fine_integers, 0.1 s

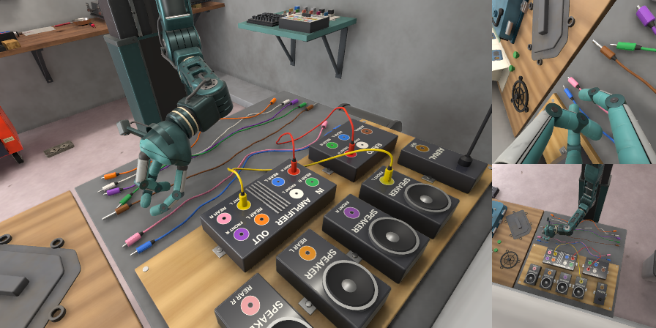R 366 -288 63, 8 -63 -77, -11 76 -64, 27, tips 0 29 107, 15 9 152, -16 9 152. Base. Camera 791 -368 436, -63 48 -61, 65 76 -8
36625,-28776,6343,-2000,29093,-10517,2696,0,2949,10675,1540,889,15202,-1565,903,15240,0,0,0

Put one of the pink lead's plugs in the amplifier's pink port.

36506,-30366,5206,-2736,28881,-10442,2681,0,2938,10683,1511,904,15180,-1574,867,15244,-10,0,-1
